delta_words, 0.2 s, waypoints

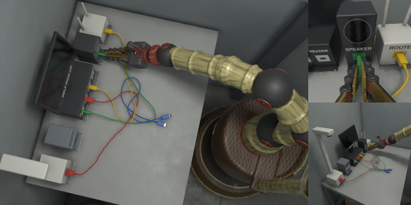R -168 1437 484, -81 56 19, 23 0 97, 6. Camera 1491, 0 98 20, 100 0 0

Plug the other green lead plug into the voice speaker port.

R right 1 down 1 tipright 1 open 28
